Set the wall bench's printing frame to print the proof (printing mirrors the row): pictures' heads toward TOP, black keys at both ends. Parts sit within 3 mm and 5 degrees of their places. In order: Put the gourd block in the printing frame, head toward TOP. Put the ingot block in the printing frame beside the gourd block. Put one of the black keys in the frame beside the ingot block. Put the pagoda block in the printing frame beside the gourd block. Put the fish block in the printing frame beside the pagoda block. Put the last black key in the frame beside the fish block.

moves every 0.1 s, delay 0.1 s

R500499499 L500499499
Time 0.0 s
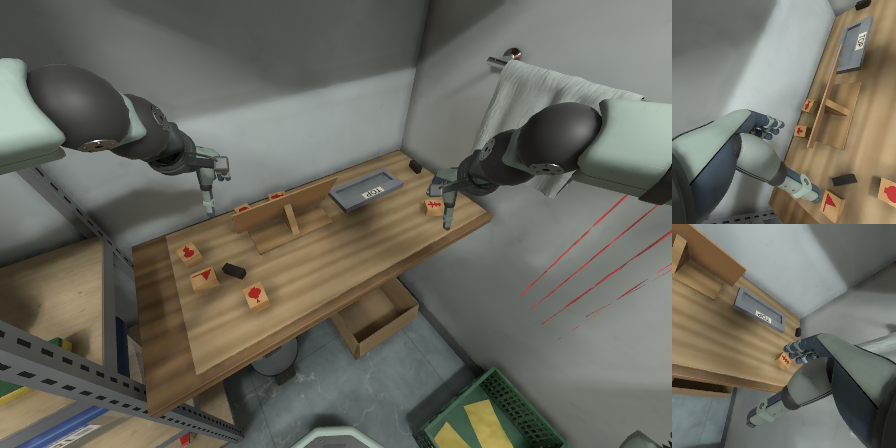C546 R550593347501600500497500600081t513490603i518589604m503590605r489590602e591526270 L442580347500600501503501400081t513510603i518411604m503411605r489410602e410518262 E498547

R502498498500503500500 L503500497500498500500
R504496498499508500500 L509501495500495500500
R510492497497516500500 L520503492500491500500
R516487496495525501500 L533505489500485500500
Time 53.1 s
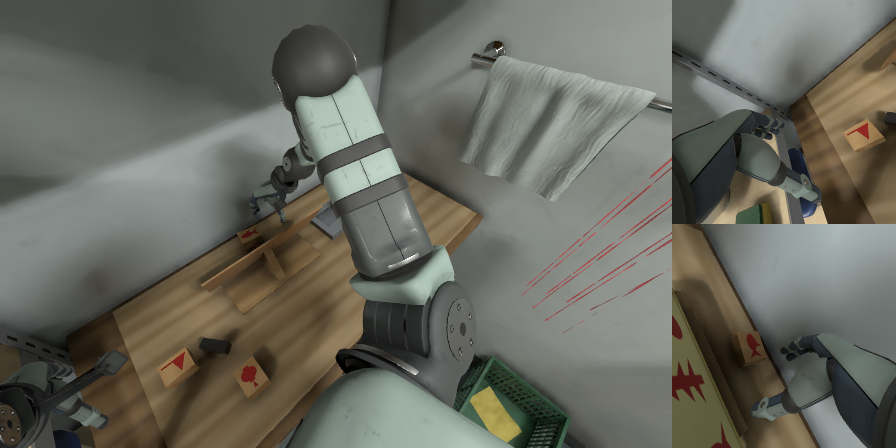C548 R452630370498600493404500528072t513497604i520582605m505582605r492534555e492530328 L413603266500600500585500448081t513510603i518411604m503411605r489410602e429513199 E441549

R480500488504460499500
R481500488503460500500
R484499490503465501500
R487499492503471501500
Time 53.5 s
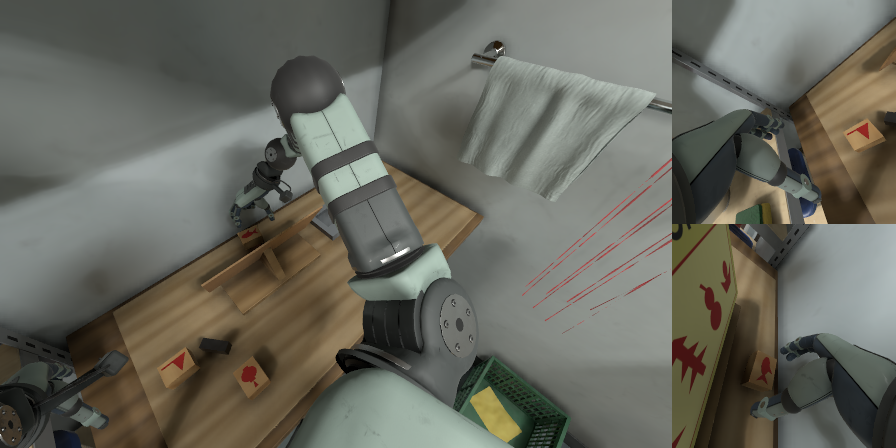C548 R444630366501600498405500470072t513497604i520582605m505582605r492534555e489539333 L413604266500600500585500448081t513510603i518411604m503411605r489410602e429513199 E441549

R490499493502478501500
R493500494501485501500
R497499496501492500500
hold
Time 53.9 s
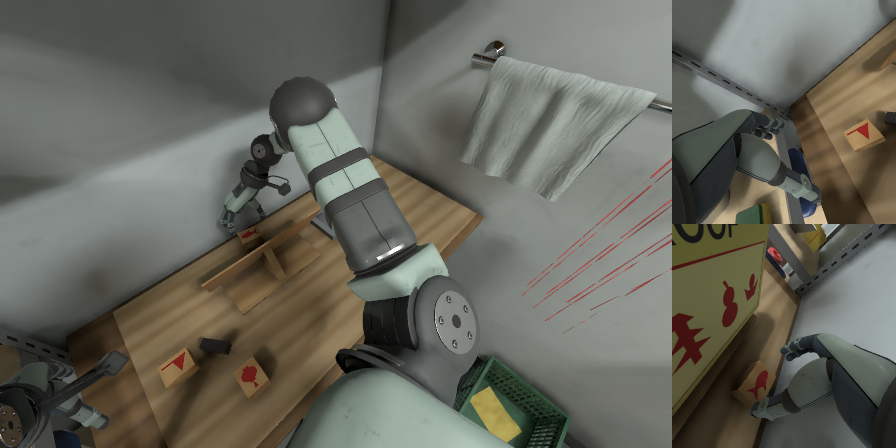C548 R440630364500600500415500447072t513497604i520582605m505582605r492534555e487544335 L413604265500600500585500448081t513510603i518411604m503411605r489410602e429513199 E441549

R500499498500500500500
hold
R500501499
R499506500
R497514501
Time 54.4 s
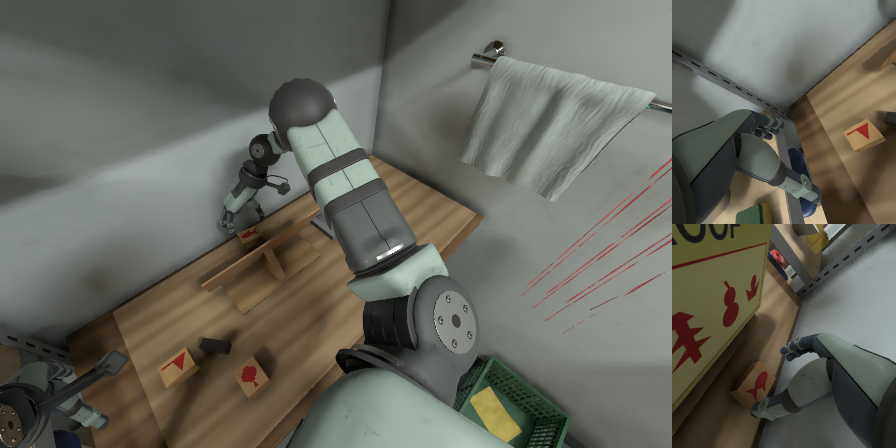C548 R440631364500600500415500447072t513497604i520582605m505582605r492534555e487544335 L413603266500600500585500448081t513510603i518411604m503411605r489410602e429513199 E441549

R496523502500500501500
R497528501
R499524500
R500516499
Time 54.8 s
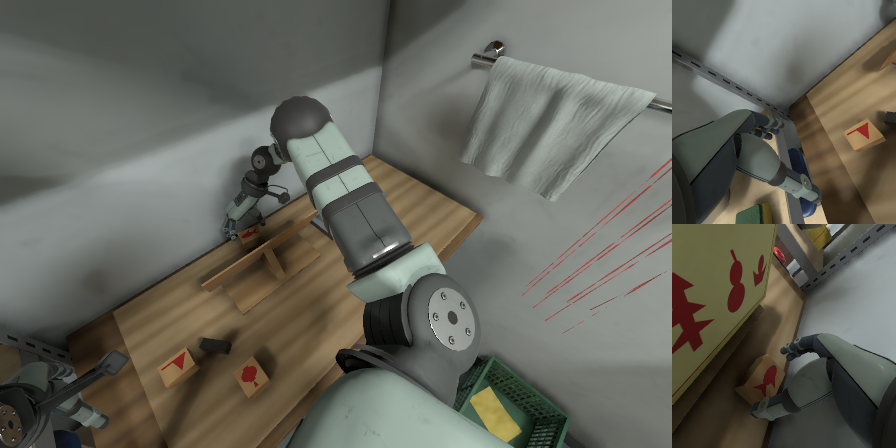C548 R439642366500600500415500447072t513497604i520582605m505582605r492534555e485554339 L413604266500600500585500448081t513510603i518411604m503411605r489410602e429513199 E441549

R500508498500500500500
hold
hold
hold
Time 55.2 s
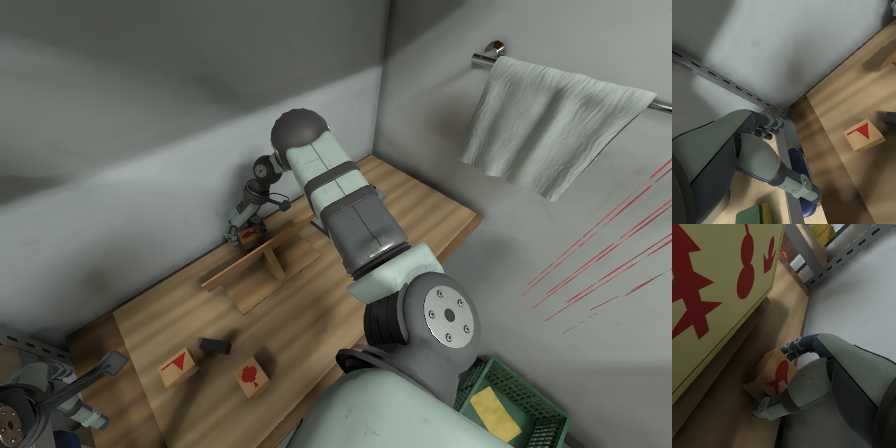C548 R438645366500600500415500447072t513497604i520582605m505582605r492534555e485556339 L413603266500600500585500448081t513510603i518411604m503411605r489410602e429513199 E441549

Rt500504500i500496500m500497500
Rt500505500i500495500m500495500
Rt500505500i500495500m500495500
Rt500505500i500495500m500495500
Rt500505500i500495500m500495500
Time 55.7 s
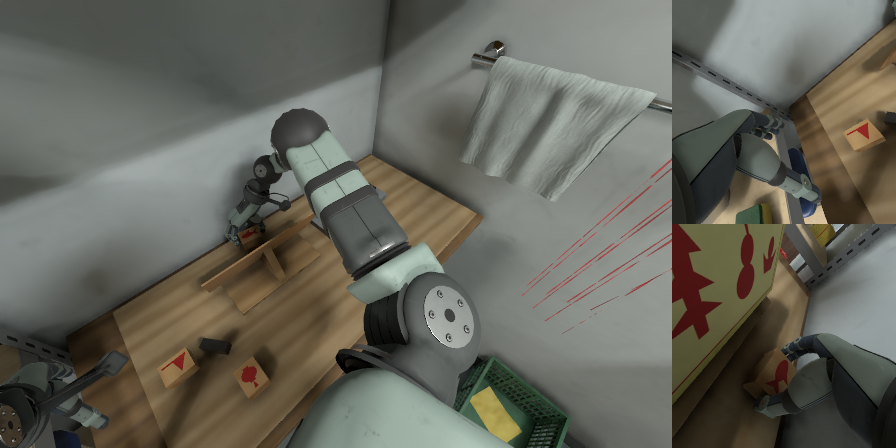C548 R438645366500600500415500447061t513503604i520576605m505576605r492534555e485555339 L413604266500600500585500448081t513510603i518411604m503411605r489410602e429513199 E441549

Rt500505500i500495500m500495500
Rt500505500i500495500m500495500
Rt499500500i500499500m500495500
Rt500504500i500498500m500498500
Rt501515499i499493500m500495499r500500498
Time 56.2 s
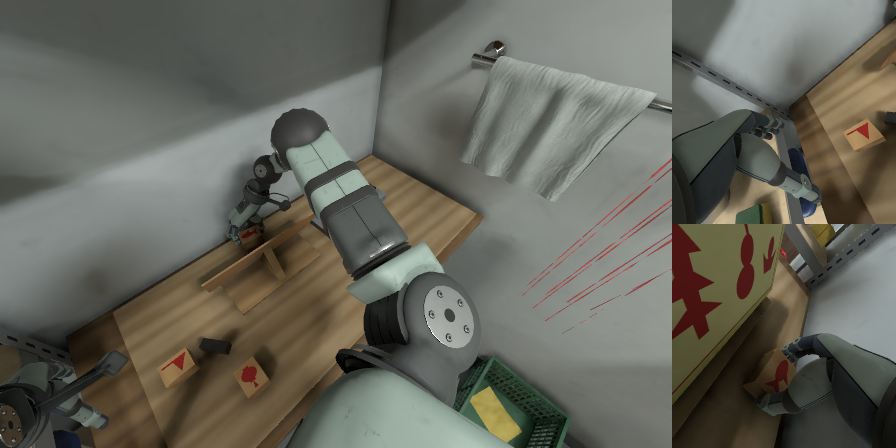C548 R438645366500600500415500447054t513505604i520572605m505571606r492534555e485555339 L413604266500600500585500448081t513510603i518411604m503411605r489410602e429513199 E441549

Rt502525497i499489499m500490498
Rt502528496i499487499m500488498r500500497
R501494498t502528495i499485498m500486497
R501486498r500500498
R503472499500502500500t501527495r500500498
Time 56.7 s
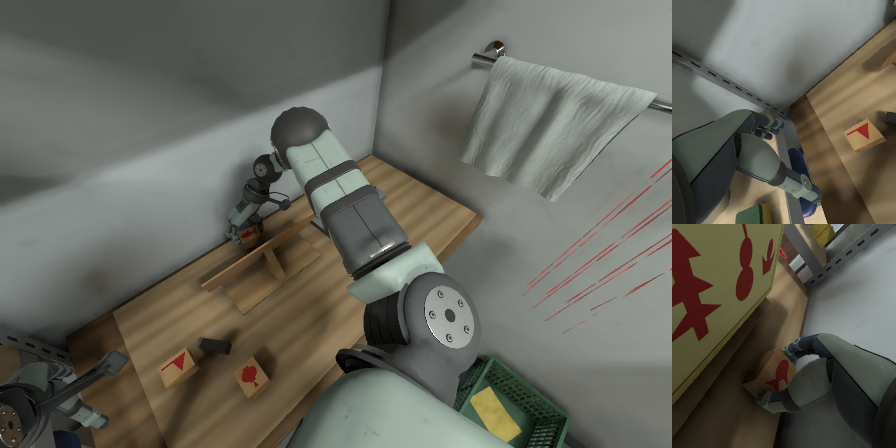C548 R439644365500600500415500447051t513508605i520571605m505571605r492534552e485555339 L413604265500600500585500448081t513510603i518411604m503411605r489410602e429513199 E441549

R508457501500505500500r500500498
R521454506500513500500
R538464512500525500500r500500498
R548474516500534500500
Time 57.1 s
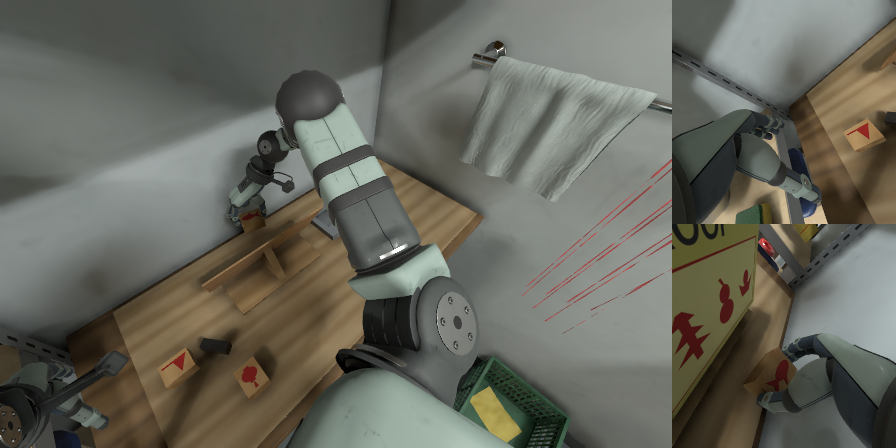C548 R445627368500600500408500461051t512508605i520571605m506571605r492534550e490542335 L413604265500600500585500448081t513510603i518411604m503411605r489410602e429513199 E441549

R550480517500538500500
R544485515500540500500r500501498
R534491511500541500500
R524496508500541500500
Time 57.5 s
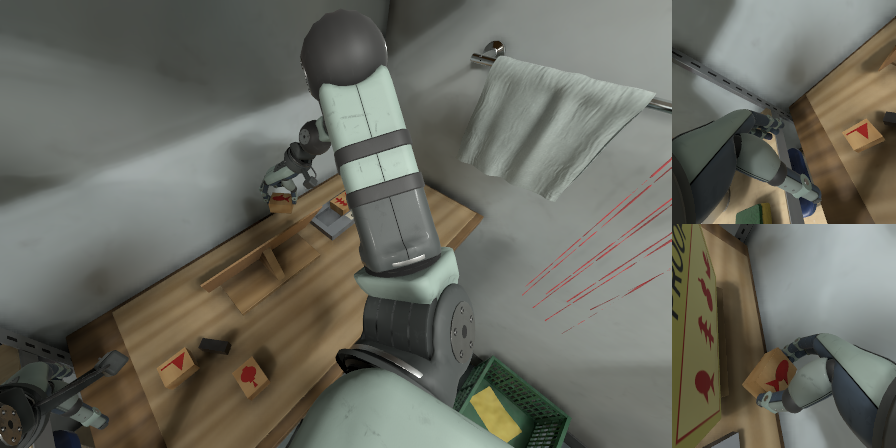C548 R466619376499600500404499526050t512508605i520570605m506571605r492534548e500524326 L413603266500600500585500448081t513510603i518411604m503411605r489410602e428513199 E441549

R517500505500541499500
R513503504500541499500t503527495r500501500e477492476
R511504503500542500500e470497476
R510505502500542500500
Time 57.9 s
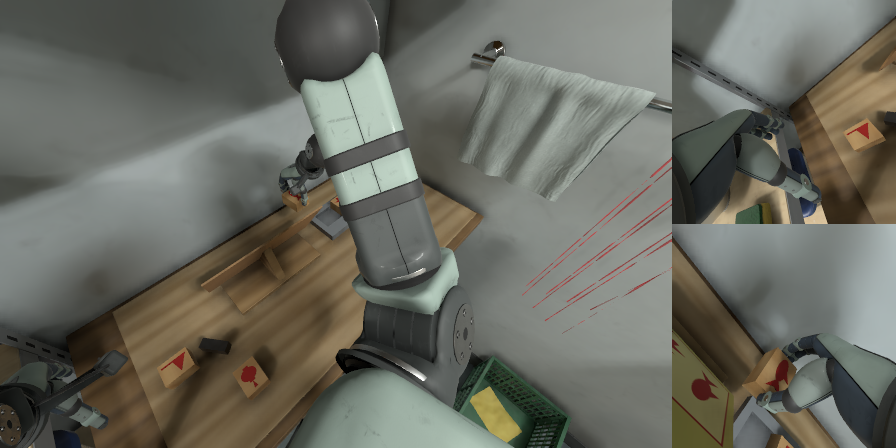C548 R473621378500600500438500579050t513508605i520571605m506571605r492535547e492519316 L413603266500600500585500448081t513510603i518411604m503411605r489410602e428513200 E441549

R510505502500542500500
R511504503500542500500
R511504503500542500500
R510504503500542500500
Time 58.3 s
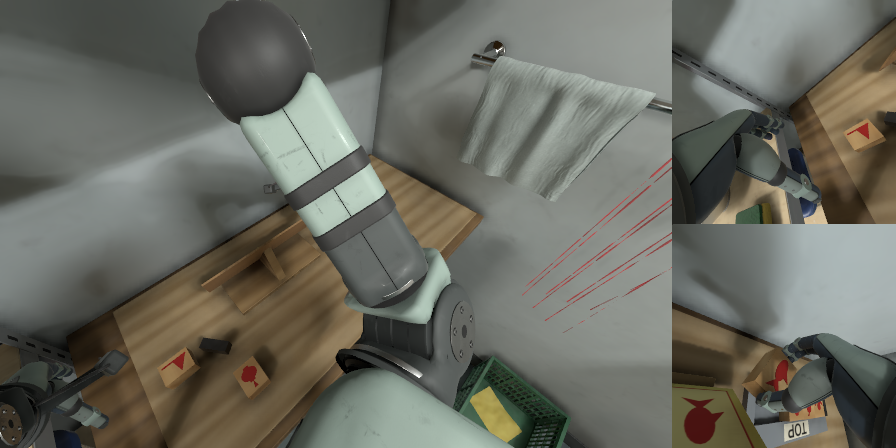C548 R478623380500600500497500600050t513508605i520571605m506571605r492535547e479523307 L413604266500600500585500448081t513510603i518411604m503411605r489410602e429513200 E441549

R510505503501542500500
R511505503501542500500
R512504503500542500500
R512504503500542501500
